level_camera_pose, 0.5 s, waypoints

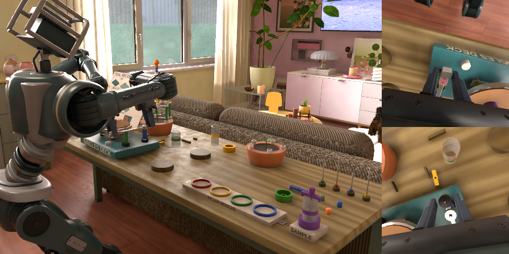R -181 440 1687, 20 97 13, 56 -1 -83, 36. L -326 443 1558, 18 97 17, -68 0 73, 28. Base. Camera 562, 0 26 96, 100 0 0
R455610672520597513556499417036 L419611639518597517432500573028 B500500500

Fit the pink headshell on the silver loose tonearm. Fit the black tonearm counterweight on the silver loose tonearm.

R452599670520597513556500417036 L416600637519597518432500573028
